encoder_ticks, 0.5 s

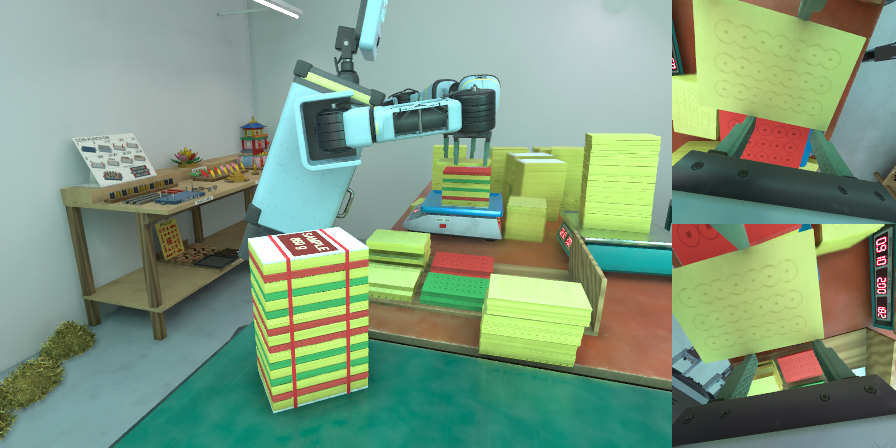R joints 118 9 -83 85 -85 101 12, 476 10 285, 0 -3 -100, 91 -41 1, 76. L joints 122 35 -88 102 -81 97 -46, 480 148 286, 1 2 -100, -91 41 0, 75. Torso joints 448. Base. Camera 34 -1313 464, 1 96 -27, 100 -2 -2
3391,2146,1107,3018,1085,3192,2182,76,3438,2441,1045,3208,1130,3148,1521,75,448,0,0,2048

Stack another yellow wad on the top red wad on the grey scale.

3391,2145,1110,3019,1086,3188,2183,76,3438,2440,1047,3207,1133,3145,1522,75,448,22,3,2097
